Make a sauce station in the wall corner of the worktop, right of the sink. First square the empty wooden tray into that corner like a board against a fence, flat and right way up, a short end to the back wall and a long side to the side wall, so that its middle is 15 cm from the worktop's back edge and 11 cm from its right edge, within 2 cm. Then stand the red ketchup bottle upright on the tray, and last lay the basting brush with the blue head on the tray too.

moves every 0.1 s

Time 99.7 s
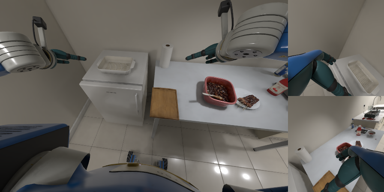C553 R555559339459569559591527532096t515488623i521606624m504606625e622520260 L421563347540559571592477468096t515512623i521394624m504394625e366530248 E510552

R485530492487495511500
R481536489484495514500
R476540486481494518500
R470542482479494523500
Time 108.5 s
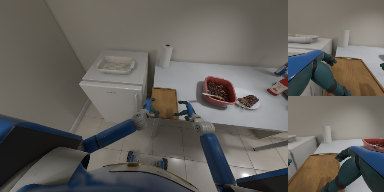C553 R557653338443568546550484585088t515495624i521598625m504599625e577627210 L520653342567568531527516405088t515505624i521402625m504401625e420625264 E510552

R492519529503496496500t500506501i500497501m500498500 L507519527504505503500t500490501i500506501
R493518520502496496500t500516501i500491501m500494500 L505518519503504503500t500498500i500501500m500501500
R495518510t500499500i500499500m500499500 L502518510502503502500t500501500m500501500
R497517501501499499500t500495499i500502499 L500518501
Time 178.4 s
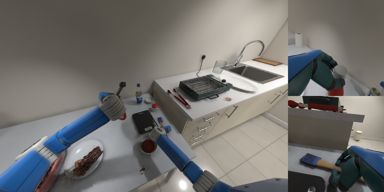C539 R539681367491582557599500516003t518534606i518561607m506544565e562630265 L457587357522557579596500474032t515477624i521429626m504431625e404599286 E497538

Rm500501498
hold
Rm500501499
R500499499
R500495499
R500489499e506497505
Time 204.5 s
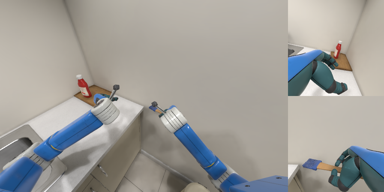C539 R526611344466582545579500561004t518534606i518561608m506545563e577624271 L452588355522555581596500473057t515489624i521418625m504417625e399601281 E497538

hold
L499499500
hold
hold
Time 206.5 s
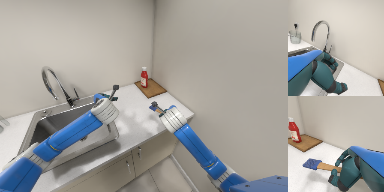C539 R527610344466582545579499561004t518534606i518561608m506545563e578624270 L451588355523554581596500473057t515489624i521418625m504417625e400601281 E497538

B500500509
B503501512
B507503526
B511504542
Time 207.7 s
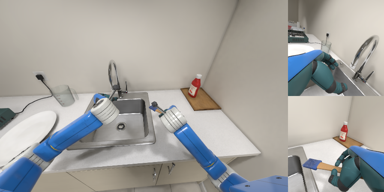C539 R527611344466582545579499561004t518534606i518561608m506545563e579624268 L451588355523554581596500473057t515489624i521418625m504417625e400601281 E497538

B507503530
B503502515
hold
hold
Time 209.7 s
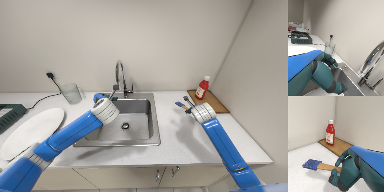C539 R572616356477581553592500540004t518534606i518561609m506545563e594621258 L451587355522554581596500473057t515489624i521418625m504417625e398601281 E497538

R553505513501508500500
R552504512501508500500i501495497
R552504512501508500500
R552504513501509500500e511492500
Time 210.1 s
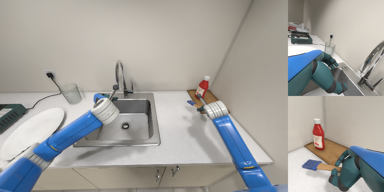C539 R594618362482581556595500530003t518534606i518561609m506545563e599619255 L451587355522554581596500473057t515489624i521418625m504417625e398601281 E497538

R552504513501509500500
R552503513501508500500
R552503512501508500500i501494497
R551504512501508500500t501507497
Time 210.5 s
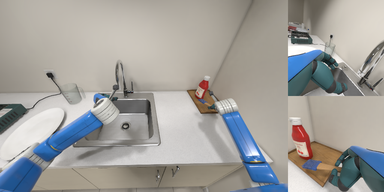C539 R616620367489580559598500518003t518534606i518561609m506545563e602616257 L451588355522554581596500473057t515489624i521418625m504417625e398601281 E497538

R550505514500508499500i501493497e507489512
R548505516500508499500e506487516
R541505521501507500500e502487522
R532506527501506500500e497487527
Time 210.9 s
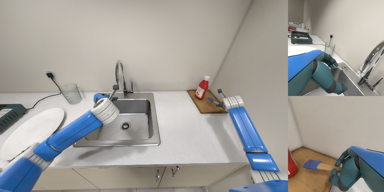C539 R633623374494580560600501509003t518534606i518561609m506545563e604611263 L451587355522554581596500473057t515489624i521418625m504417625e398601281 E497538

R519508532
R511508535
R505508536
R502508536
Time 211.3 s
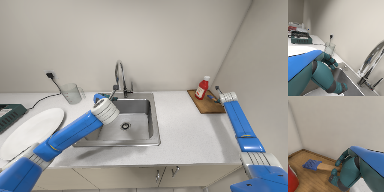C539 R641628389496580560600501506003t518534606i518561609m506545563e601605276 L451588355522554581596500473057t515489624i521418625m504417625e398601280 E497538

R500509534
R499510530
R499510522
R498511513
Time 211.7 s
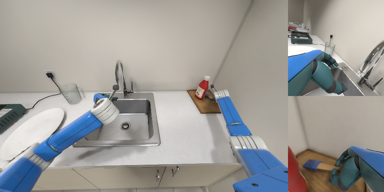C539 R641633400496580560600501507003t518534606i518561609m506545563e595598288 L451588355522554581596500473057t515489624i521418625m504417625e398601280 E497538

R498512507
R498512503t500504498i501495497
R499512502t500503499i501496498m500500501
R499512502t500503498m500500502
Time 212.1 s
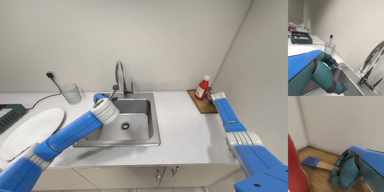C539 R641639403496580560600500507004t518534607i518561609m506545563e593596291 L451588355522554581596500473057t515489624i521418625m504417625e398601280 E497538

R498507501
Rm500500502
hold
hold
hold
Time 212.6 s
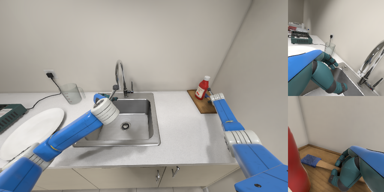C539 R641641403496580560600500507004t518534606i518561608m506545565e592596292 L451588355522554581596500473057t515489624i521418625m504417625e398601280 E497538

hold
R498497498
hold
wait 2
Rt500502499i500498499
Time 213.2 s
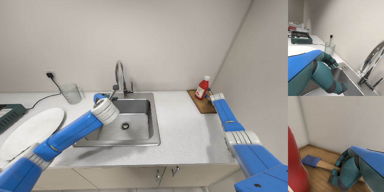C539 R641641403496580560600500507004t518534606i518561608m506545565e592596292 L451588355522554581596500473057t515489624i521418625m504417625e398601280 E497538

Rt500500501i500499500
Rt500498501i500502500
Rt500495501i500505500
Rt499493501i499507500m500499502
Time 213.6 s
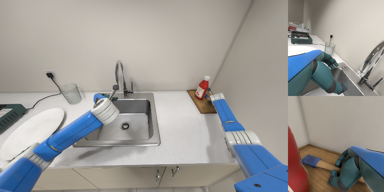C539 R641641403496580560600500507009t518530607i518564608m506545566e592596292 L451588355522554581596500473057t515489624i521418625m504417625e398601280 E497538

Rm500499505
Rt499497499m500500506
Ri500501499m500500505
Rm500500504
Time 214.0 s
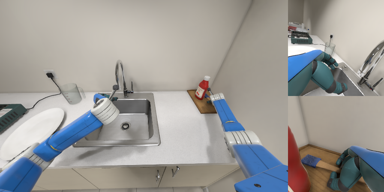C539 R641641403496580560600500507014t517526607i517568608m506544573e592596292 L451588355522554581596500473057t515489624i521418625m504417625e398601280 E497538

hold
hold
R499487495
R499476489
R496473477502500500500
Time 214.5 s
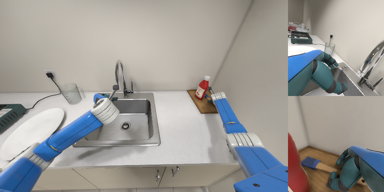C539 R641636401496580560600500506014t517526607i517568608m506544574e594598289 L451588355522554581596500473057t515489624i521418625m504417625e398601280 E497538

R493477465504500500500e519526461
R490480454506500500500e520529450
R488480448506500501500e517527446
R487482446506500501500e513525446
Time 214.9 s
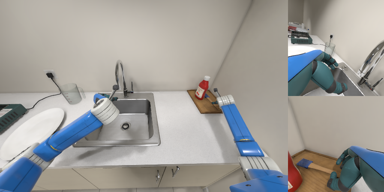C539 R637628385496576565600500506014t517526607i517568608m506544574e601609270 L451588355522554581596500473057t515489624i521418625m504417625e398601280 E497538

R487481446507500501500e510521447
R487481446507500500500e507517447
R487482447506500501500e504514450
R489485455505500501500e501510458
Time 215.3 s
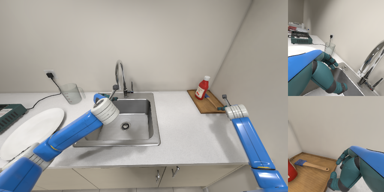C539 R632621364496569572600500506014t517526607i517568608m506544574e604617249 L451587355522554581596500473057t515489624i521418625m504417625e398601281 E497538

R492488466504500500500e500507469
R495493481502500500500
hold
hold
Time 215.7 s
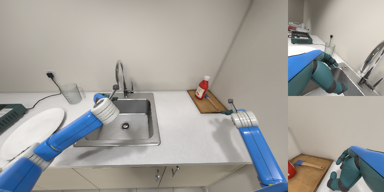C539 R630618355496567574600500506014t517526607i517568608m506544574e604618240 L451587355522554581596500473057t515489624i521418625m504417625e398601281 E497538

hold
hold
hold
hold
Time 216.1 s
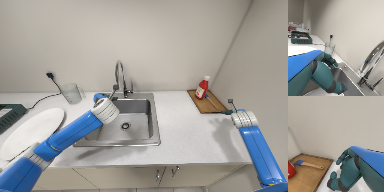C539 R630618355495567574600500506014t517526607i517568608m506544574e604618240 L451587355522554581596500473057t515489624i521418625m504417625e398601281 E497538

hold
hold
hold
hold
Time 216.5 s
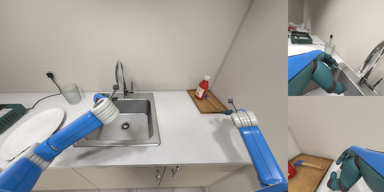C539 R630618355495567574600500506014t517526607i517568608m506544574e604618240 L451587355522554581596500473057t515489624i521418625m504417625e398601281 E497538

hold
hold
hold
hold
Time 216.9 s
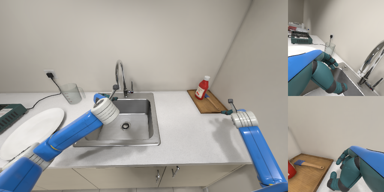C539 R630618355495567574600500506014t517526607i517568608m506544574e604618240 L451587355522554581596500473057t515489624i521418625m504417625e398601281 E497538

done
